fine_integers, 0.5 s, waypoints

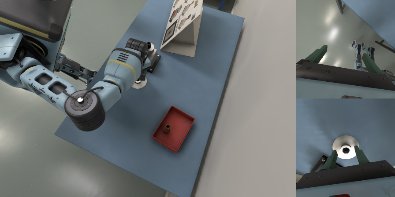R 474 -156 881, -1 1 -100, -86 -51 0, 54. L 301 384 1082, 0 0 -100, 0 -100 0, 110. Base. Camera 526 -622 1616, 0 44 -90, 100 3 2
47427,-15626,88094,-27305,15499,129,5400,30115,38372,108205,-31413,-10,-5,11000,0,0,0

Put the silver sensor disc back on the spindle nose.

47310,-15538,86644,-27306,15495,138,5400,30126,38374,108205,-31411,-9,-6,11000,3,0,0
